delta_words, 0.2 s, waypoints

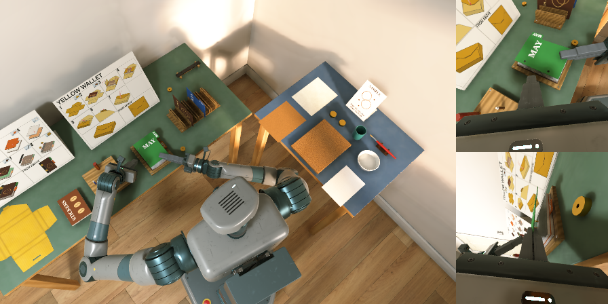R -265 1576 640, -96 3 27, 4 100 3, 1. L -385 1548 594, 17 76 62, 96 0 -27, 0. Base. Camera 1628, 3 92 39, 100 -3 0

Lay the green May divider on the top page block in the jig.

R right 1 down 2 away 1 close 1 L right 0 B500500500
